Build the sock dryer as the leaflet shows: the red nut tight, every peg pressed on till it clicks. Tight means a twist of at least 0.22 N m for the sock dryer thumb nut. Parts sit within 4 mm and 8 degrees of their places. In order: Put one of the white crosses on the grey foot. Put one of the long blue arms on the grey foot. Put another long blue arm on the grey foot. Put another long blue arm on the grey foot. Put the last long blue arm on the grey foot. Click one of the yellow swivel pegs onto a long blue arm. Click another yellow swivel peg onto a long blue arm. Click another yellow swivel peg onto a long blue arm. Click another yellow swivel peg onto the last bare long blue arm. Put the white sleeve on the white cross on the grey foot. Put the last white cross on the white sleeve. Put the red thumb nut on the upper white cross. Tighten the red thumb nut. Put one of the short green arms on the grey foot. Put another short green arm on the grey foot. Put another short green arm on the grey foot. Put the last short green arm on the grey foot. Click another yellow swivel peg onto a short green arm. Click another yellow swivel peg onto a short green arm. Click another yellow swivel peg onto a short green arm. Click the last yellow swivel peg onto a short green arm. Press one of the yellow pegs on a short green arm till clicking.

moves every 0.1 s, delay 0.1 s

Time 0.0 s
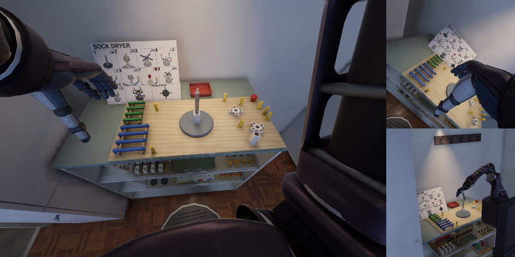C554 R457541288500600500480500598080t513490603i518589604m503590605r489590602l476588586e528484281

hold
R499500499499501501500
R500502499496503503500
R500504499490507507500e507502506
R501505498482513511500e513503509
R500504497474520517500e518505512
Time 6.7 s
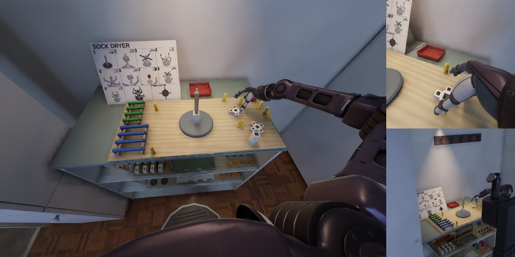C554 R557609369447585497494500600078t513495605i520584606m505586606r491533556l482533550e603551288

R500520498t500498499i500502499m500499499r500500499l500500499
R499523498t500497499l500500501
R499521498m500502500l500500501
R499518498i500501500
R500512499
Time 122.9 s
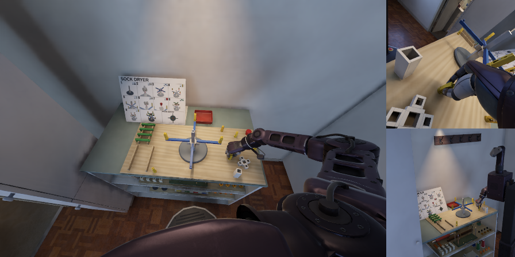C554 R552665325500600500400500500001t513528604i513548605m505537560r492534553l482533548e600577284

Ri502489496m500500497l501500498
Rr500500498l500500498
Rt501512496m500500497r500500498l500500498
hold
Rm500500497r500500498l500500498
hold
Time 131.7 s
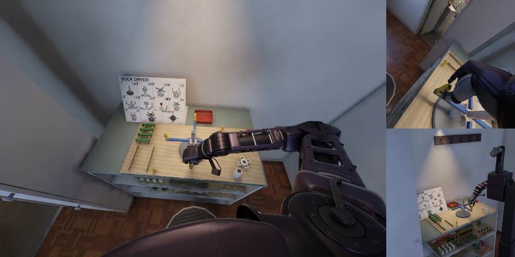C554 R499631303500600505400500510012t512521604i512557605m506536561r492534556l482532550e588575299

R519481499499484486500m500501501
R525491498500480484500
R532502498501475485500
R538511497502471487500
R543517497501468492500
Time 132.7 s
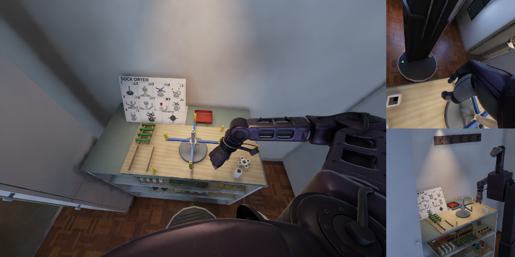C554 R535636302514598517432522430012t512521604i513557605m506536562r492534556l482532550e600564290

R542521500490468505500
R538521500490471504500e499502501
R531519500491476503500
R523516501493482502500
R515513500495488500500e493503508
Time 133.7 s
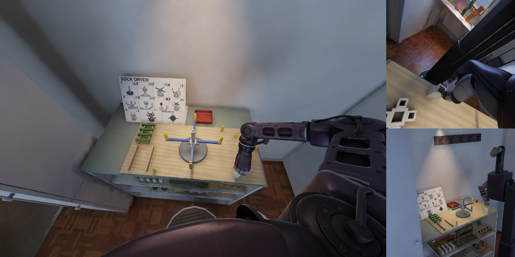C554 R557649301500600500480500402012t512521604i513557605m506536562r492534556l482532550e598566292

hold
Rt500497501i500505501m499500504
Rt500487502i501515502m499503518
Rt500476501i503524501m498520536
Rt500473498i506525498m499546537
Rt500480497i505517497m500545523
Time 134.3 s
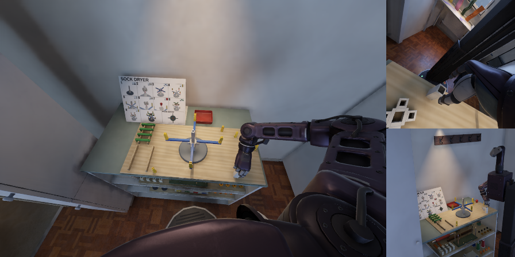C554 R557649301500600500480500402055t512500606i515581607m503555599r492534556l482532550e598566292

Ri504509498m502533507
Rm502515500
hold
hold
Rt500502501i501499501m500499500
R499500499500499500500t500516501i501488501m500488500
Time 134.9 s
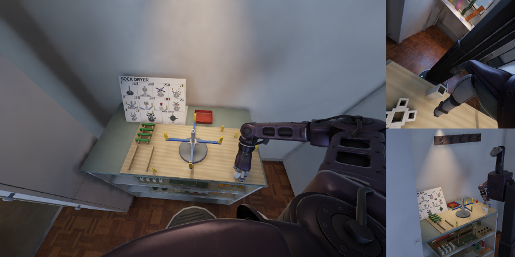C554 R557649301500600500479500402080t512490603i519588605m506589605r492534556l482532550e598566292

R499501500t500513501
R499503500500499500500i500489500m500488500
R499506500500499500500t501505500i500491499m500488500
R499510500t500503499i500490500m500488500
R499513500500499500500t500502498i500490500m500490500
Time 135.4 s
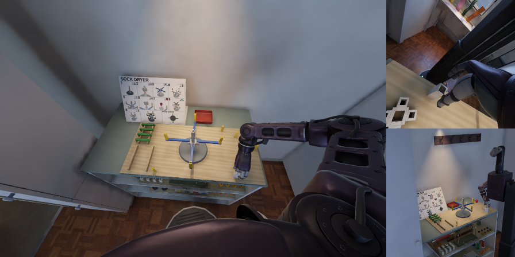C554 R557651302500600500481500402053t513505606i520571605m505571605r492534556l482532550e597567292

R499515500t500508499i500495500
R499515499t500510500i500497500m500497500
R499511499t500504500i500496499m500496499r500500499
R500506499t500503500i500499500m500499500r499500500
Rt500504500i500498500m500498500
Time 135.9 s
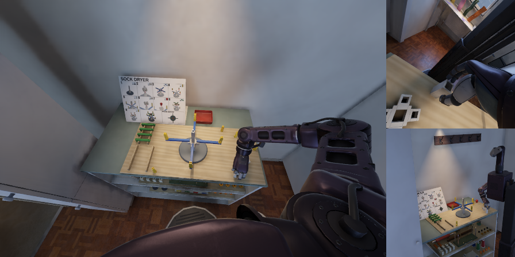C554 R557658302500600500482500402036t513513605i520562605m505562605r492534555l482532550e595570294

Rt501512498i499496499m500496499r500500498l500501498
Rt500501500i500501500m500501500r500501500l500501500
Rt500504500i500496500m500496500l500500501
Rt499502501m500496501r500500501
hold
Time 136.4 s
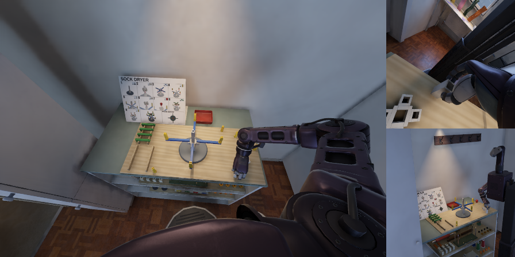C554 R557658302500600500482500402027t513519604i520559605m505559605r491534555l482533550e595571294

Rt500504500i500496500m500495500
Rt500505500i500496500m500494500
Rt500500499i500496500m500499499
Rt501506499i500499500m500498499
R499500500t501513497i499497499m500495498r500500498l500500498
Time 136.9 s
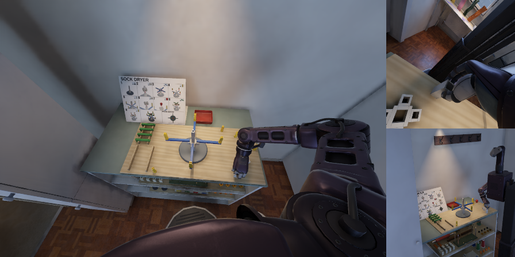C554 R557658302500600500482500402021t512521605i520555605m506555606r492534556l482533550e595571294

Rt502520494i499494498m499492497l501500498
Ri499492497m499491496r500500497
Rt502518494i499490497m499489496l501501498
R498499499r500500498l501500498
R496496501500501500500t501518494r500500498l500500498
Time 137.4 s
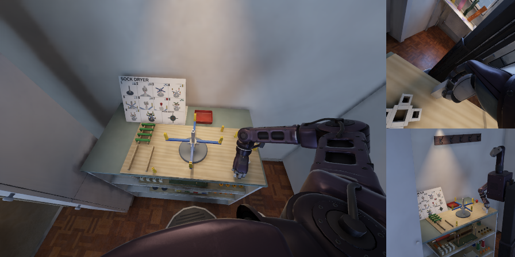C554 R557658302500600500482500402019t513524604i520555605m505555605r492534553l483533547e595571294

R493492503500504500500m500490496r500500498l500500498
R488485507500508500500
R482477510500513500500r500500498l500500498
R475468516500518500500
R470462518500522500500
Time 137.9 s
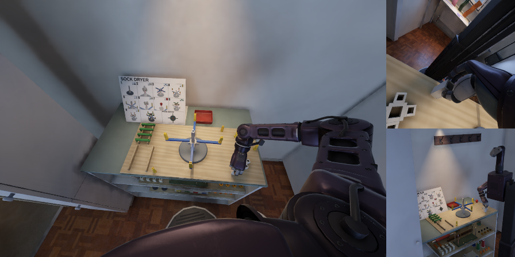C554 R550649306500600500466500406019t513523604i520555605m506554605r492533549l482533544e596568294

R466458521500525500500r500501498l500501499e500483505
R464457522500527500500
R462458524500528500500
R461459524500528500500
R461460525500529501500
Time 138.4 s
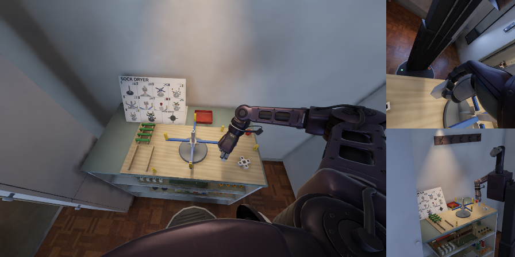C554 R535631316500600500431500428019t513523604i520555605m506554605r492534548l482534543e595560297

R460460525500530501500
R459460525500530501500
R459462525500530500500e489482512
R460467524500529500500e486480514
R461473524500529500500
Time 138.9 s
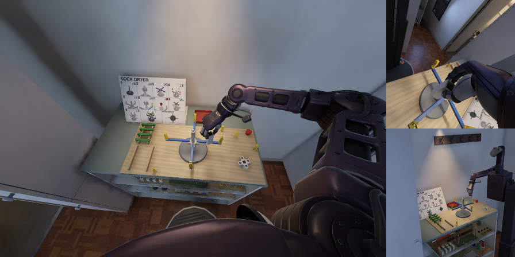C554 R515611329500600500404500470019t513523604i520555605m506554605r492534548l482534543e589553303

R466480520501525501500
R473487516501521501500
R482494510500514500500
R488499506500509500500
R494500503
